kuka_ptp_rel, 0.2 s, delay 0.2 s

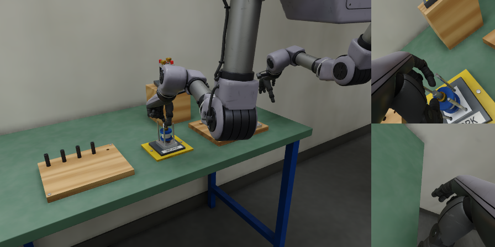R joints 20 0 75 163 55 -172, 612 -204 945, 4 -22 -97, 99 -12 7, 96, tips 15 -12 123, 26 105 124, 5 106 125, -16 106 122, -40 102 103. L joints -9 6 107 -6 -62 19, 431 327 951, 0 0 -100, -97 -26 0, 11, tips 15 -28 108, 22 -64 110, 5 -43 72, -11 -40 64, -27 -38 57. Torso joints 644. Base. Camera -515 511 1365, 88 -25 -40, -28 -96 -3

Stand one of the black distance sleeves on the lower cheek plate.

R: PTP_REL {A1 -0.05, A2 0.01, A3 0.06, A4 0.01, A5 0.02, A6 -0.01}
L: PTP_REL {A1 0.47, A2 0.39, A3 3.29, A4 0.47, A5 -3.76, A6 -0.23}
L: GRIP(11.3)
L: SET_index({index_x 0.2, index_y -1.0, index_z 0.0})
